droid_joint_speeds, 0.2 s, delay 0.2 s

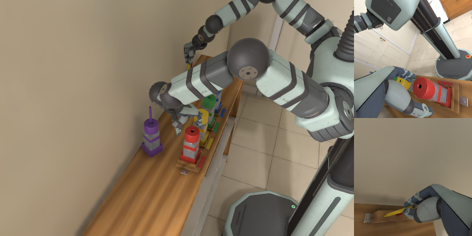R joints 123 12 36 86 58 0 18, 606 -219 164, 1 0 -100, 77 -64 1, 0, tips 13 31 105, 20 43 106, 6 44 106, -8 34 52. L joints 134 17 -1 90 -34 -66 -109, 453 209 184, 1 0 -100, 59 81 1, 70, tips 13 2 105, 20 -81 106, 5 -81 106, -8 -34 55. Torso joints 787. Base. Camera 245 875 875, 26 -69 -68, -93 -37 2

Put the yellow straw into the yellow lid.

[0.21, 0.01, 0.02, 0.00, 0.08, -0.18, -0.09, 1.00, 0.000, 0.000, 0.000, 0.000, 0.000, 0.000, 0.000, 0.000, 0.000, 0.000, 0.000, 0.000, 0.28, 0.31, -0.06, 0.41, 0.28, 0.75, 0.65, 0.13, 0.000, 0.000, 0.000, 0.000, 0.000, 0.000, 0.000, 0.000, 0.000, 0.000, 0.000, 0.000, -0.001, 0.000, 0.000, 0.00]
